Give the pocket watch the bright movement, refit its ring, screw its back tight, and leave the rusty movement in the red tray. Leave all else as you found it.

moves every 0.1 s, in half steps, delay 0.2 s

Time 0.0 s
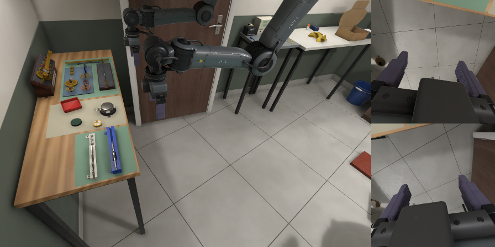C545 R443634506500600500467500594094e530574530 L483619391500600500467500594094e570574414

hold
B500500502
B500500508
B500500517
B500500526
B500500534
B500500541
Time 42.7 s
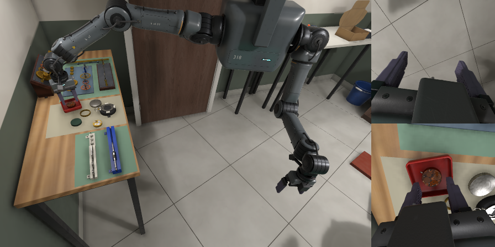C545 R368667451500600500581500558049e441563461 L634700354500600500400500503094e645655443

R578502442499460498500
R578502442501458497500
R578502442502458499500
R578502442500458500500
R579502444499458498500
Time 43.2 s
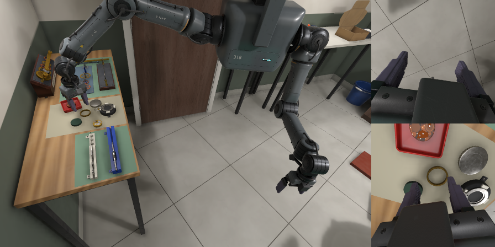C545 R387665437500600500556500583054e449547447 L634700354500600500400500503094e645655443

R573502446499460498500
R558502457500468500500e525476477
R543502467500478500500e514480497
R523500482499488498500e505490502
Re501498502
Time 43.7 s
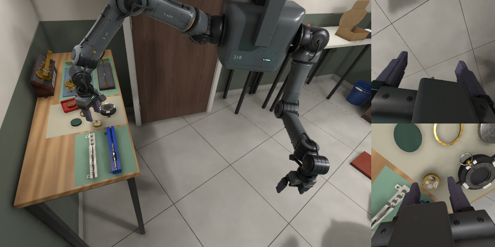C545 R406666424500600500524500597054e459539434 L634700354500600500400500503094e645655443

R500498500500500500500
hold
R498504501
R497526499
R497548499
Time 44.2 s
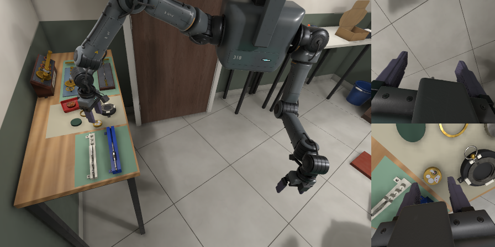C545 R408666422500600500520500598054e460538434 L634700354500600500400500503094e645655443

R500546500
R500532500
R500516500
hold
R500500500
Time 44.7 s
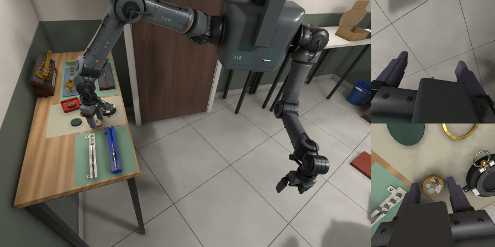C545 R408675422500600500521500598054e456545434 L634700354500600500400500503094e645655443

R500500500500500500460
R500500500500500500460
R500500500500500500460
R500500500500500500460
R500500500500500500490
R500500500500500500490
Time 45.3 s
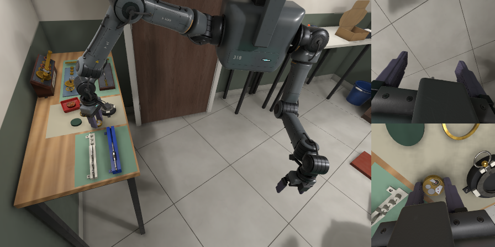C545 R408675422500600500521500598041e456545434 L634700354500600500400500503094e645655443

R500500500500500500490
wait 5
R500488500
R500476500
R502456504500506500500
R503442512500516500500
R507452532500544500500
R511474552502572499500
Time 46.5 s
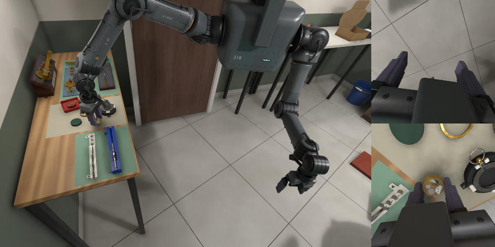C545 R408670423500600500522500597040e458541434 L634700354500600500400500503094e645655443

R515492563502584499500
R516500565500586500500
R515500563500586500500
R516502560500582500500e492486544
R512510549500568500500
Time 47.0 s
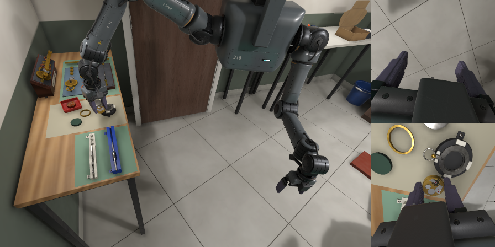C545 R411663436500600500576500565040e457531446 L634700354500600500400500503094e645655443

R509520537502552499500
R506522519502530499500
R500518506
R498512501
hold
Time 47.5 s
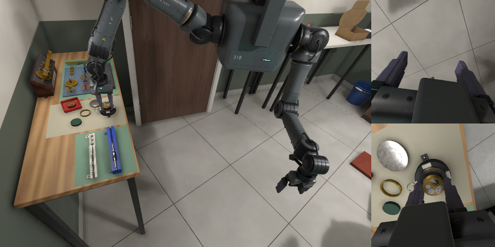C545 R414667448501600500599499515040e454531455 L634700354500600500400500503094e645655443

hold
hold
R501502497
R500504500
R500508500
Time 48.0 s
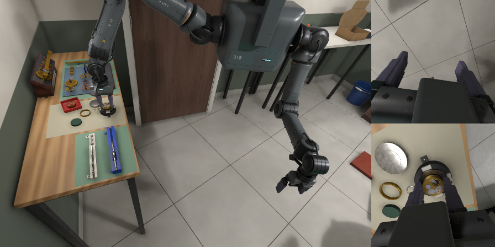C545 R413668448500600501599499514040e453532455 L634700354500600500400500503094e645655443

R500508500
R500508500
R500506500
hold
hold
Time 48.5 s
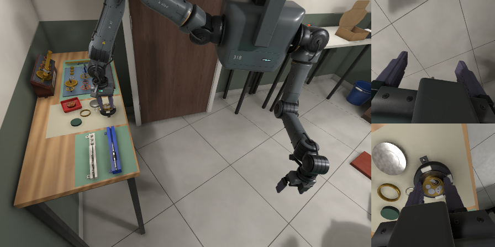C545 R413670448500600500599499514040e452534455 L634700354500600500400500503094e645655443

R500502500500500500512
hold
hold
hold
hold
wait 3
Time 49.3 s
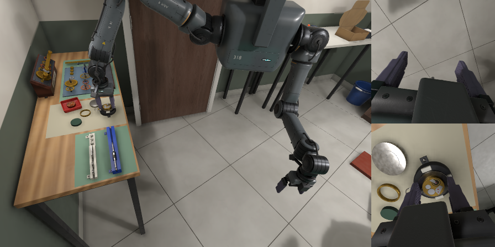C545 R413671448500600500599500514052e452534455 L634700354500600500400500503094e645655443

R500484500
R497472499500496500510
R478478494500472500500
R456492488500444500500
R439498482500424500500
R427496480500412500500
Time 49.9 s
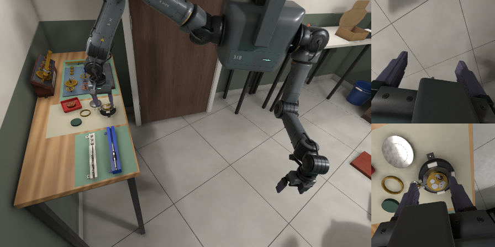C545 R410666447500600501596500529062e454532454 L634700354500600500400500503094e645655443

R425496481499408498500
R430498481497412499500
R444498484498428501500
R459500489501448502500
R478500494500472500500
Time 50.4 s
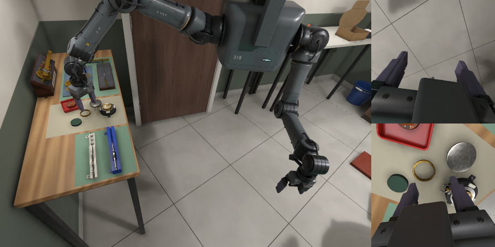C545 R391666442501600500545500589062e451542448 L634700354500600500400500503094e645655443

R493500499
hold
hold
R499518498
R500536500
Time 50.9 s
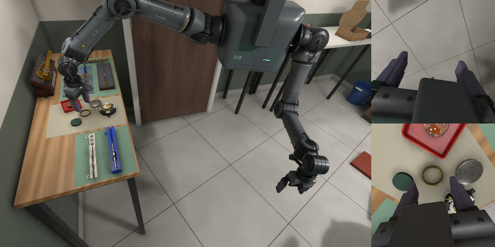C545 R387666440501600500529500596062e449546447 L634700354500600500400500503094e645655443

R503542501
R501538502
R497528499
R500520500
hold
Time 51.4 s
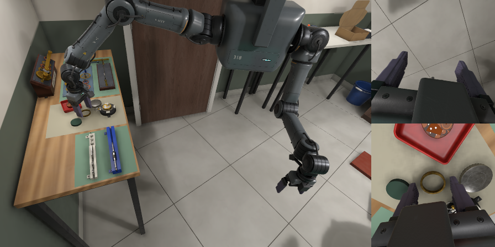C545 R387675440501600500529499596062e447552447 L634700354500600500400500503094e645655443

R500502500
R500500500500500500460
R500500500500500500460
R500500500500500500460
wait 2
R500500500500500500460
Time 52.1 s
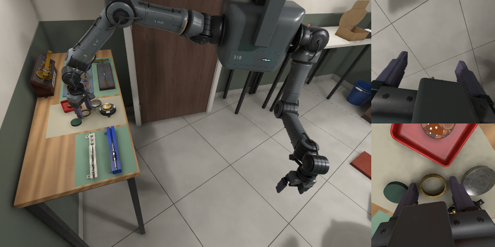C545 R387676440501600500529500596062e447554447 L634700354500600500400500503094e645655443

R500500500500500500490
R500500500500500500490
R500500500500500500490
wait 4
R500490500
R500476500
R502452499
R510434503
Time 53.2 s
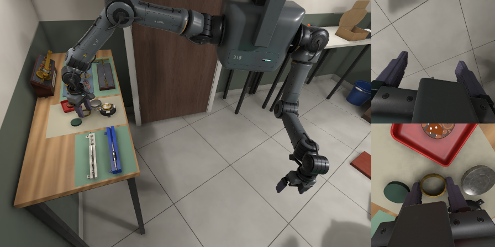C545 R387676440501600500529500596049e447554447 L634700354500600500400500503094e645655443

R539444510
R573468520e537438474
R592486525
R592498525
R576510521
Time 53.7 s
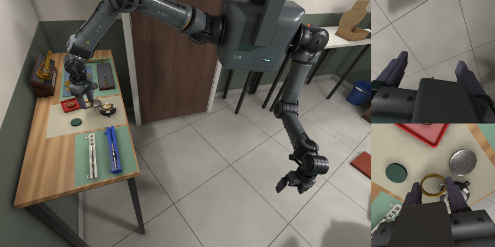C545 R396663443500600500529500596049e453539444 L634700354500600500400500503094e645655443

R556520516
R532522509
R510520503
R500512500
hold
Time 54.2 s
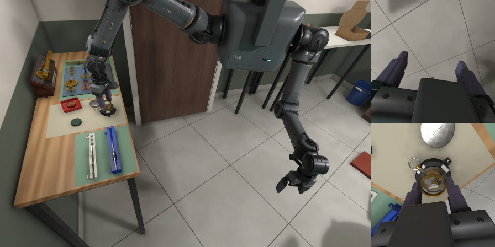C545 R414666448500600500529500596049e458533440 L634700354500600500400500503094e645655443

hold
R498502501
R497506499
R497508499
R500508500
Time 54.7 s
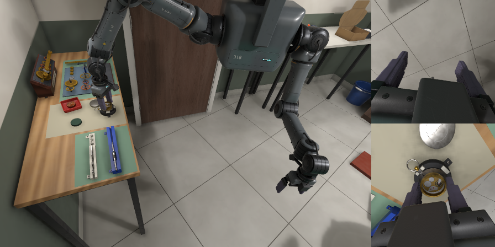C545 R413668448501600500529500596049e457535441 L634700354500600500400500503094e645655443

R500508500
R500508500
R500508500
R500506500
hold
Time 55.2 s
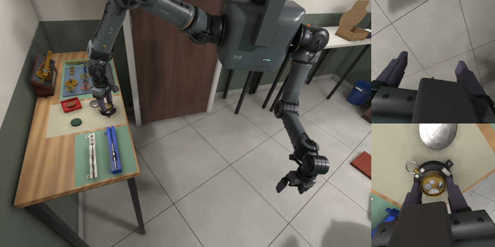C545 R413670448501600500529500596049e456536441 L634700354500600500400500503094e645655443

hold
R498502501500500500512
hold
hold
hold
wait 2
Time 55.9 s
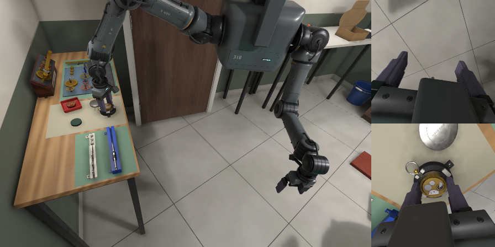C545 R413671448501600500529500596057e456537441 L634700354500600500400500503094e645655443

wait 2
R500484500
R496470502500500500511
R476476514
R454492530
R435498542
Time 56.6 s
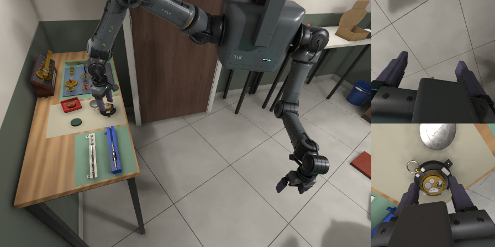C545 R413667448500600500529500596061e457535441 L634700354500600500400500503094e645655443

R432496545
R442496537
R457498526
R477500514
R493500505
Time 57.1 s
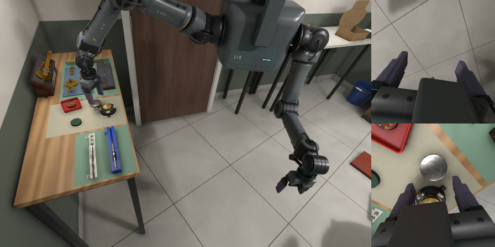C545 R397666458501600500529499596072e451540449 L634700354500600500400500503094e645655443

hold
hold
R500518500
R501536502
R503542501
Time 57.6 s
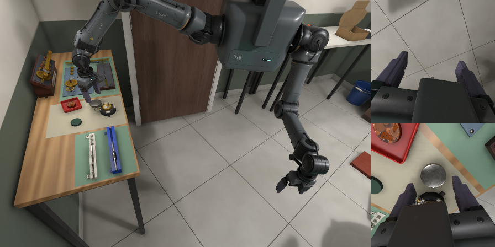C545 R394666459501600500529500596072e450542450 L634700354500600500400500503094e645655443

R500536500
R500528500
R500520500
hold
R500502500
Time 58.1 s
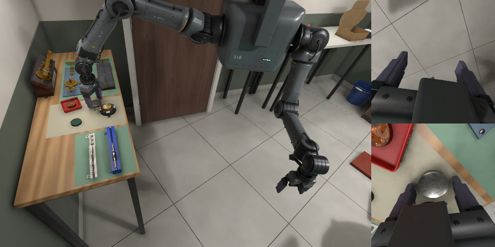C545 R394675459501600500529500596072e447548452 L634700354500600500400500503094e645655443

R499500498501500502460
R500500500501500502460
R500500500500500500460
hold
R500500500500500500460
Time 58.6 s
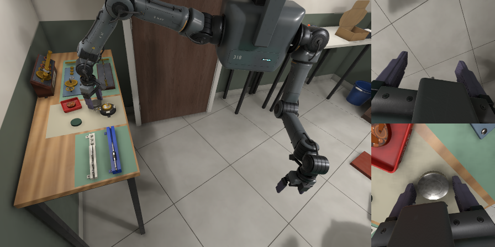C545 R395676460500600501529499596070e447549451 L634700354500600500400500503094e645655443

R500500500500500500490
R500500500500500500490
R500500500500500500490
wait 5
R500488500
R500474500
R499454498
R505440496500494500500
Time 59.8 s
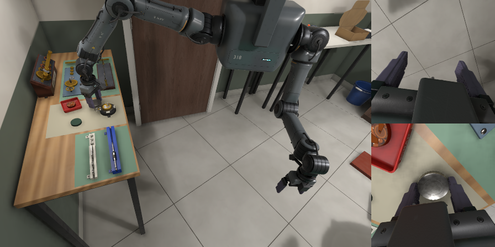C545 R395675460500600500529499596058e447548451 L634700354500600500400500503094e645655443

R527446482500468500500
R554464467499442498500
R569484457499430498500e543476430
R571496456500426500500
R557510466500440500500
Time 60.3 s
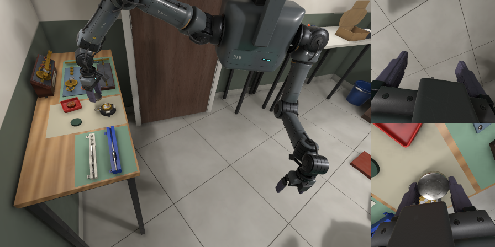C545 R400663456500600500506500600058e454538444 L634700354500600500400500503094e645655443

R538520476499458498500e521524446
R519522488499478498500e509532459
R507520495
R500512500500500500500
hold
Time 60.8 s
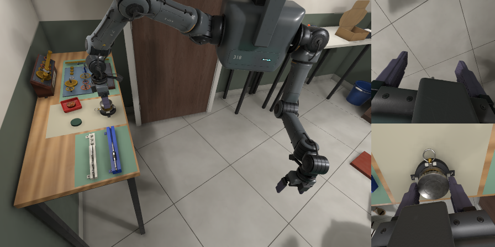C545 R414666448500600500459500591058e462540428 L634700354500600500400500503094e645655443

hold
hold
R498502501
R498504501
R498506501
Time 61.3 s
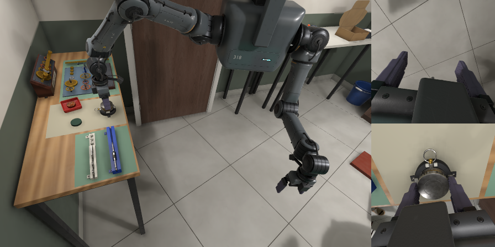C545 R414667448500600500459500591058e461541428 L634700354500600500400500503094e645655443

R500506500
R500506500
R500508500
R500506500
R500504500
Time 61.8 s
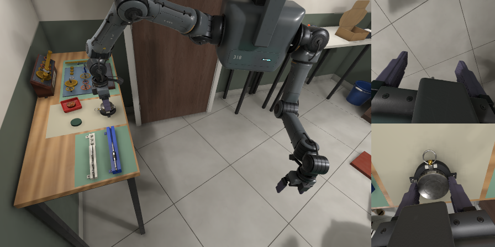C545 R414669448500600500459500591058e460542429 L634700354500600500400500503094e645655443

hold
hold
R500502500500544500500
R500502500500590500500
R500502500500606500500
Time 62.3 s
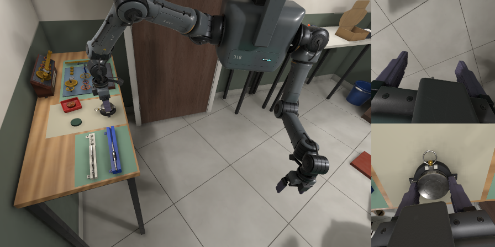C545 R413670448500600500463500593058e460543429 L634700354500600500400500503094e645655443

R500502500500606500500e487482538
R501502502500608500500
R501502502500608500500
R501502502500606500500
R501502502500606500500e490490539
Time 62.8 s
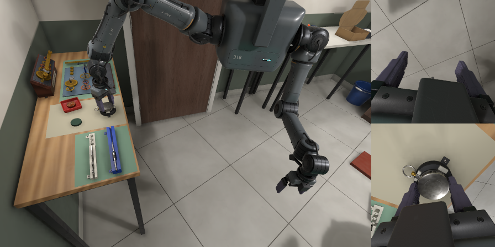C545 R413670448500600500558499581058e457537439 L634700354500600500400500503094e645655443

R501502502500608500500
R501502502500608500500
R501502502500606500500
R501502502500606500500e489498537
R501502502500606500500
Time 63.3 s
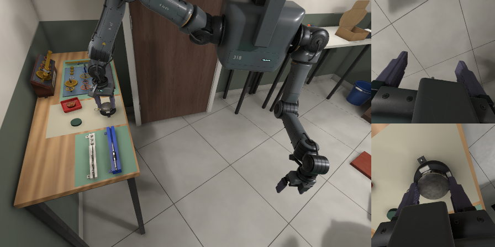C545 R413670448500600500600500493058e454534450 L634700354500600500400500503094e645655443

R501502502500608500500
R501502502502608499500
R501502502502606499500
R501502502500606500500
R501502502500608500500e493506531
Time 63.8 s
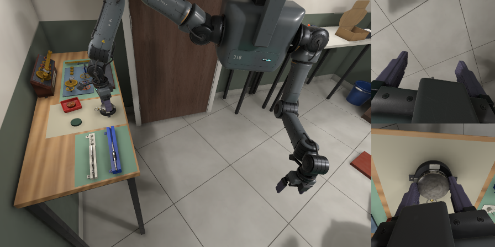C545 R413670448501600500547500412058e451534462 L634700354500600500400500503094e645655443

R501502502502608499500
R501502502502606499500
R501502502500606500500
R501502502500606500500
R500502500502608499500
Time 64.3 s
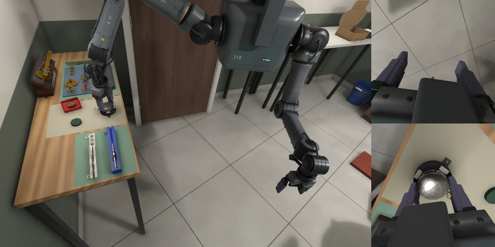C545 R413670448500600500450500414058e449536471 L634700354500600500400500503094e645655443

R500502500502608499500
R500502500500606500500
R500502500500606500500
R500502500500608500500e497514519
R500502500500608500500
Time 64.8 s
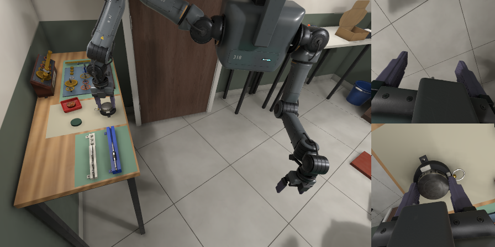C545 R413670448500600500400500497058e447539480 L634700354500600500400500503094e645655443

R500502500499606498500
R500502500499606498500
R500504500500606500500
R500504500500602500500
R498502501499570498500
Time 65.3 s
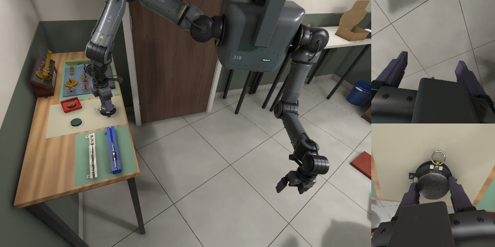C545 R414670448500600500445500583058e446543486 L634700354500600500400500503094e645655443

R498502501500536500500
R498504501500520500500
R498502501500516500500
R498502501500516500500
R498502501500516500500
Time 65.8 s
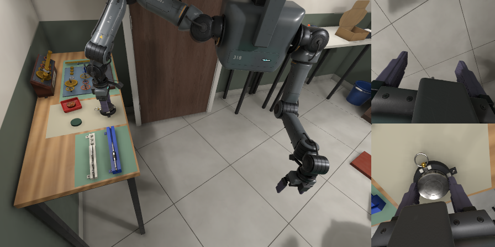C545 R414670448500600500491500600058e446546489 L634700354500600500400500503094e645655443

R498502501500516500500e498520520
R498502501498516501500e496538538
R496502502498518501500e497550546
R499502503500518500500e498556542
R496502502500516500500e500562541
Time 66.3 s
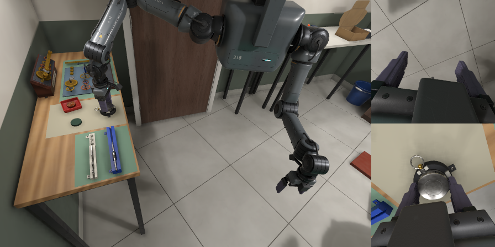C545 R414670448500600500507500600058e445551494 L634700354500600500400500503094e645655443

R498502501500516500511e502570540
R500504500500512500500e502556532
hold
hold
hold
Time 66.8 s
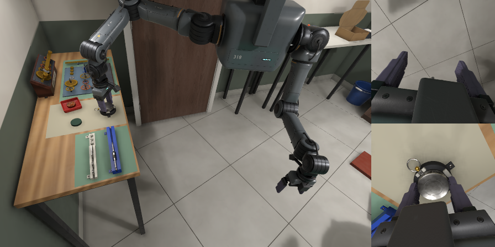C545 R413670448500600500521500598059e445567504 L634700354500600500400500503094e645655443

R498498501500472500500
R498498501500428500500
R500500500498400501500
R500500500498392501500
R500500500500392500500e500488496
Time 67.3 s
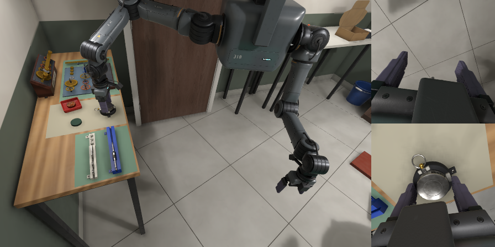C545 R413671448500600500485500599069e445566504 L634700354500600500400500503094e645654443

R499500498500392500500
R499500498500392500500
R500498500500392500500
R500500500500392500500e500488494
R501500502500392500500
